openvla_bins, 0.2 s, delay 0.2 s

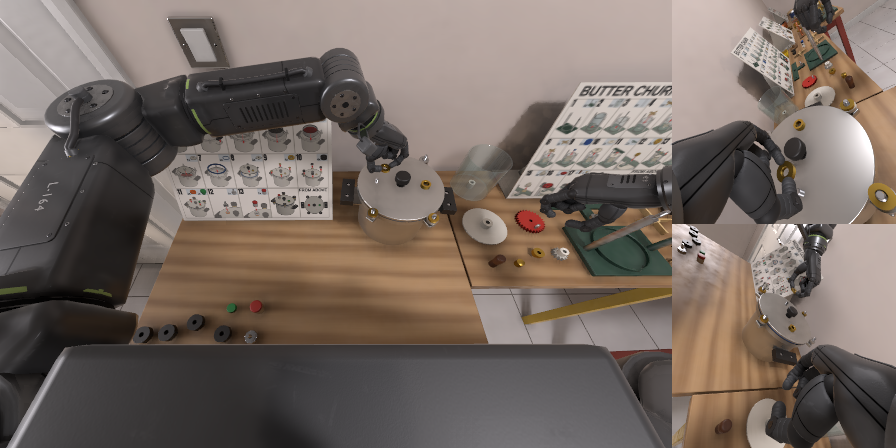R 393 -6 398, 0 53 85, -76 -55 34, 8, tips 15 25 91, 14 54 92, 5 36 62, -8 33 55, -18 33 50. L 101 -115 472, 0 55 84, -92 32 -21, 9, tips 15 -25 90, 15 -54 91, 5 -38 52, -8 -35 47, -18 -36 43. Base. Head 0 58. Camera 538, 0 -53 -85

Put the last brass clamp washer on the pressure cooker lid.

128 128 128 128 128 128 25 128 128 128 128 128 128 128 128 128 128 128 128 128 128 128 153 113 140 127 125 121 0 128 128 128 128 128 128 128 128 128 128 127 127 128 128 128 128 128 128 128 128
